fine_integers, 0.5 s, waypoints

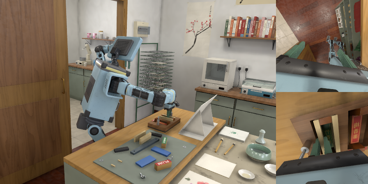R 509 -248 55, 0 0 -100, -82 -57 0, 13. L 305 373 402, 0 0 -100, 0 -100 0, 110. Base. Camera -364 -1817 742, 33 91 -26, 94 -33 4
50932,-24753,5490,-27830,14548,48,1317,30469,37290,40167,31408,0,17,11000,0,0,0

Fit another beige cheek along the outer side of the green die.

50932,-24755,5685,-27832,14544,48,2817,30464,37291,40169,31408,0,18,11000,-6,-5,0
